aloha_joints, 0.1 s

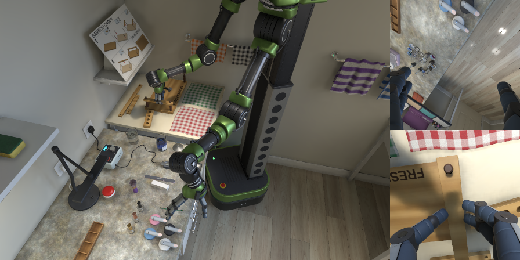R joints -8 18 63 -32 -105 -55, 528 -215 94, 0 0 -100, 48 88 0, 20, tips 0 -19 145, 12 18 146, -12 19 146. L joints 41 34 68 -28 -105 -41, 533 686 280, 33 34 -88, -94 6 -33, 126, tips 0 75 145, 12 -74 147, -12 -74 147. Torso joints 812. Base. Camera 603 1122 1219, -15 -67 -73, -98 22 0
[0.715, 0.595, 1.192, -0.492, -1.825, -0.708, 1.00, 0.000, 0.075, 0.145, 0.012, -0.074, 0.147, -0.012, -0.074, 0.147, -0.141, 0.312, 1.105, -0.565, -1.835, -0.960, 0.16, 0.000, -0.019, 0.145, 0.012, 0.018, 0.146, -0.012, 0.019, 0.146, 0.812, 0.000, 0.000, 0.000]

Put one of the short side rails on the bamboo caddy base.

[0.715, 0.595, 1.192, -0.492, -1.825, -0.708, 1.00, 0.000, 0.075, 0.145, 0.012, -0.074, 0.147, -0.012, -0.074, 0.147, -0.141, 0.312, 1.104, -0.565, -1.835, -0.960, 0.04, 0.000, -0.009, 0.142, 0.012, 0.008, 0.143, -0.012, 0.009, 0.143, 0.812, 0.000, 0.000, 0.000]
